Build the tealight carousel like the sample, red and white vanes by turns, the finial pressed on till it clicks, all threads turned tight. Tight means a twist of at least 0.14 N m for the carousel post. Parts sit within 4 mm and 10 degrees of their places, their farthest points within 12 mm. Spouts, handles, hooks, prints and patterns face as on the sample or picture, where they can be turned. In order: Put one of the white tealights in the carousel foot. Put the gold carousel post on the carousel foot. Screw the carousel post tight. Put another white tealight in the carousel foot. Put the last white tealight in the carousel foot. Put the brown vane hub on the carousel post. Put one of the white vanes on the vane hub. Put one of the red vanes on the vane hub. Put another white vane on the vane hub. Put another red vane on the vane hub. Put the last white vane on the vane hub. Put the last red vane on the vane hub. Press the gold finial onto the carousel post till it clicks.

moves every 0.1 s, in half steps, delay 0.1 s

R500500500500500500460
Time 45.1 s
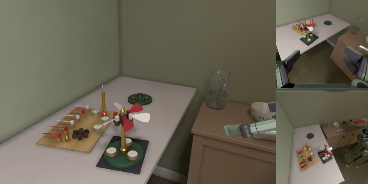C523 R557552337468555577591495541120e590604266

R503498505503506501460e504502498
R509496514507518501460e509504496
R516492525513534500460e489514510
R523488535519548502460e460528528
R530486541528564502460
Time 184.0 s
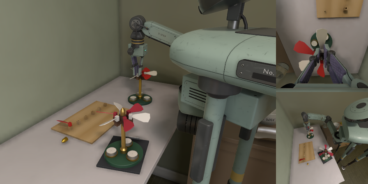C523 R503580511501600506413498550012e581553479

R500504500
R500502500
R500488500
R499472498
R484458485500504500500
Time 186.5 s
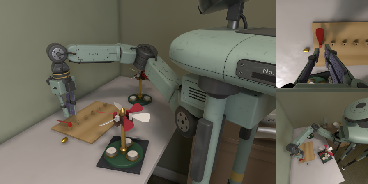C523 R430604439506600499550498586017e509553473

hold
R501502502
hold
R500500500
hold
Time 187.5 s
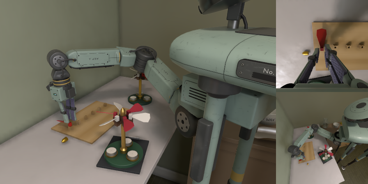C523 R430610439506600499548498588017e509556475

hold
R500502500
hold
hold
R500500500500500500493
hold
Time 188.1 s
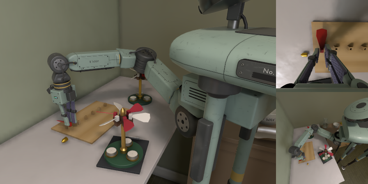C523 R430611439506600499547498588014e510556475

hold
hold
R500496500500500500497
R500492500
R500488500
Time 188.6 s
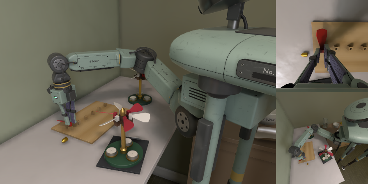C523 R430610439506600499547498588011e510556475

R500482500
R500480500
R500480500
R500486500
hold
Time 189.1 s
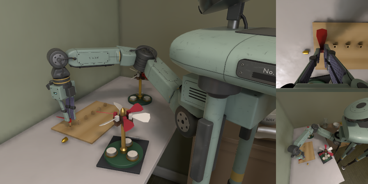C523 R430606439505600499547498588011e510554474

hold
hold
R500492500500500500495
R501482502
R513460514
R528444531500498500500
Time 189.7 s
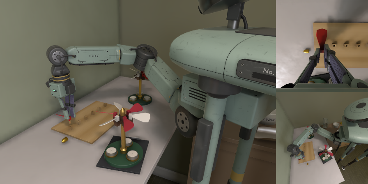C523 R431602440506600499547498588010e511552474

R548438555500492500500
R565444573499486498500
R573454585499482498500
R577460590499482498500
R579466589501482497500
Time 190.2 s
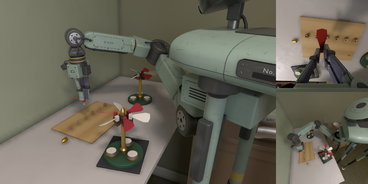C523 R447588458505600499536499593010e529548479

R580468591501482497500
R580470591501482497500e577512517
R578470591500482500500
R578470591500482500500
R581470592501482497500
